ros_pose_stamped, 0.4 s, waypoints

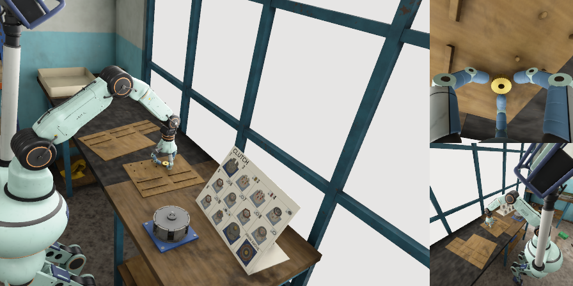R 543 74 9, 0 0 -100, 12 99 0, 47, tips 0 -31 132, 27 16 132, -27 16 133. Base. Camera -154 -1129 922, 56 68 -48, 81 -56 15
pose: {position: {x: 0.5427, y: 0.0741, z: 0.0085}, orientation: {x: -0.061, y: -0.998, z: 0.001, w: 0.001}}
gripper: {position: 0.0467}
thumb: {thumb_x: 0.0000, thumb_y: -0.0314, thumb_z: 0.1322}
index: {index_x: 0.0272, index_y: 0.0158, index_z: 0.1324}
middle: {middle_x: -0.0270, middle_y: 0.0157, middle_z: 0.1325}
base: {forward: 0.0000, left: 0.0000, turn_left: 0.000}

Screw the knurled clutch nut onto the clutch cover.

pose: {position: {x: 0.5426, y: 0.0742, z: 0.0087}, orientation: {x: -0.061, y: -0.998, z: 0.001, w: 0.001}}
gripper: {position: 0.0311}
thumb: {thumb_x: 0.0000, thumb_y: -0.0214, thumb_z: 0.1322}
index: {index_x: 0.0202, index_y: 0.0117, index_z: 0.1324}
middle: {middle_x: -0.0214, middle_y: 0.0121, middle_z: 0.1326}
base: {forward: 0.0000, left: 0.0002, turn_left: 0.000}
